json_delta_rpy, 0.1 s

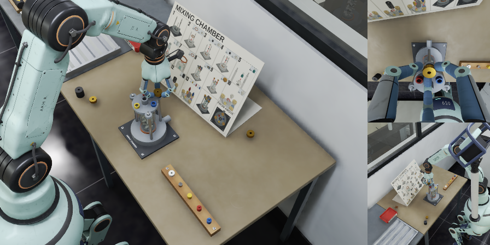R 426 104 189, 0 0 -100, -49 -87 0, 27, tips 0 -22 146, 18 11 146, -19 8 146. Base. Camera -9 -684 1235, 33 49 -81, 82 -57 -1

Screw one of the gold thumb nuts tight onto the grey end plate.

{"arm": {"position": {"x": -0.4, "y": -0.2, "z": -0.4}, "rotation": {"roll": 0.2, "pitch": 0.4, "yaw": 11.9}}}
